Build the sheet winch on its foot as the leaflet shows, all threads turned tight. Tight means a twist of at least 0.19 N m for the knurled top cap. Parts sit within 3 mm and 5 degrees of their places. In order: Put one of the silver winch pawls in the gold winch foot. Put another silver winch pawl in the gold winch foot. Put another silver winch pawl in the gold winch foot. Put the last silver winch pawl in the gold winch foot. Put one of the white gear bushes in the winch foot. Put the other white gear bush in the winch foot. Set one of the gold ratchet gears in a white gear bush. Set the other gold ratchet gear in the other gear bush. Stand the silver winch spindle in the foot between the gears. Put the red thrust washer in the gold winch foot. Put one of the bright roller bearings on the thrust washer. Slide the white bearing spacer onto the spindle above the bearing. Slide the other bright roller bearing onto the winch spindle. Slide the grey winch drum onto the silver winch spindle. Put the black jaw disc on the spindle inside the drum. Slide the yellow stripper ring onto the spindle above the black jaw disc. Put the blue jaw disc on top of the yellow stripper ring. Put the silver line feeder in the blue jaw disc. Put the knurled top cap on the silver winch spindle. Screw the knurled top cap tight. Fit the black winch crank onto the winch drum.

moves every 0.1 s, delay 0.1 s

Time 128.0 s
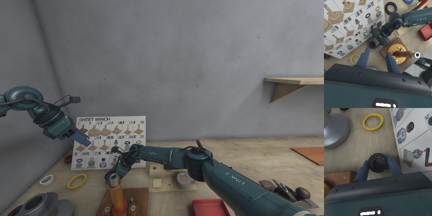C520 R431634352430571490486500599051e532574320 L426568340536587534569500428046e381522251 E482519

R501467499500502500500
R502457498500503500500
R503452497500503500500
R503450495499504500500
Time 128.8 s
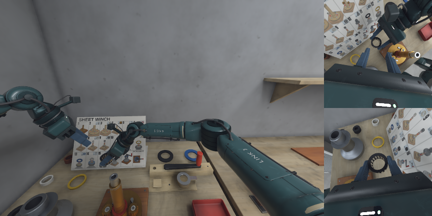C520 R435595347429571499497500600051e546546327 L426568340536587534569500428046e381522251 E482519

R516460476500504500500
R520466472500505500500
R524473467499505500500
R526480464499504500500e526467490
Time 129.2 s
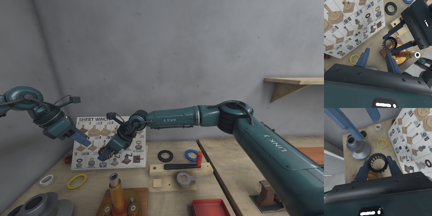C520 R443580336429570504505499600051e557531325 L426568340536587534569500428046e381522251 E482519

R527484462500504500500
R527487462500504499500
R526491463499503499500
R524496466499503500500
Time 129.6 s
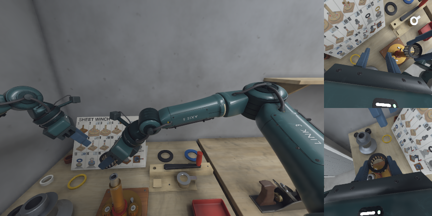C520 R454574321429570508510499599051e566520321 L426568340536587534569500428046e381522251 E482519

R516504478
R507510490
R502509497
hold
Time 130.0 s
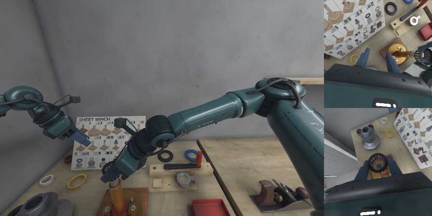C520 R460576313430570509512500599051e571518318 L426568340536587534569500428046e381522251 E482519

hold
hold
R500507501
R500514501501500499500
R501518500e496506504
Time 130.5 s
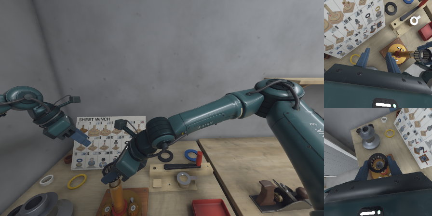C520 R460578313430571509512500599051e571519319 L426568340536587534569500428046e381522251 E482519

R500518500e496506504
R500513500
R500508500
R500505500
